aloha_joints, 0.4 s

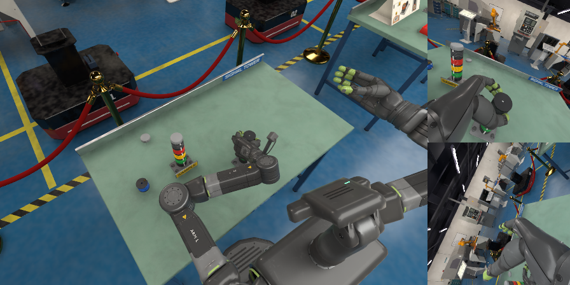R joints 49 116 27 132 -84 66 -20, 293 -268 562, 80 59 7, 59 -76 -27, 96, tips 15 -12 123, 21 106 124, 4 106 125, -13 107 122, -28 104 102. L joints 87 3 -81 114 24 -101 152, 455 -147 202, 46 -68 -57, -82 -57 2, 49, tips 15 -15 124, 24 -79 126, 7 -79 125, -10 -43 56, -22 -42 51. Torso joints 256. Base. Camera 78 272 970, 47 -31 -83, -54 -84 1
[1.527, 0.054, -1.416, 1.986, 0.417, -1.760, 2.659, 0.51, 0.015, -0.015, 0.124, 0.024, -0.079, 0.126, 0.007, -0.079, 0.125, -0.010, -0.043, 0.056, -0.022, -0.042, 0.051, 0.859, 2.021, 0.477, 2.309, -1.463, 1.147, -0.352, 1.00, 0.015, -0.012, 0.123, 0.021, 0.106, 0.124, 0.004, 0.106, 0.125, -0.013, 0.107, 0.122, -0.028, 0.104, 0.102, 0.256, 0.000, 0.000, 0.000]

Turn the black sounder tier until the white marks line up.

[1.507, 0.172, -1.389, 2.031, 0.454, -1.532, 2.525, 0.65, 0.015, -0.009, 0.124, 0.023, -0.085, 0.126, 0.007, -0.084, 0.125, -0.010, -0.041, 0.065, -0.021, -0.040, 0.058, 0.859, 2.021, 0.477, 2.309, -1.463, 1.146, -0.351, 1.00, 0.015, -0.012, 0.123, 0.021, 0.106, 0.124, 0.004, 0.106, 0.125, -0.013, 0.107, 0.122, -0.028, 0.104, 0.102, 0.256, 0.000, 0.000, 0.000]
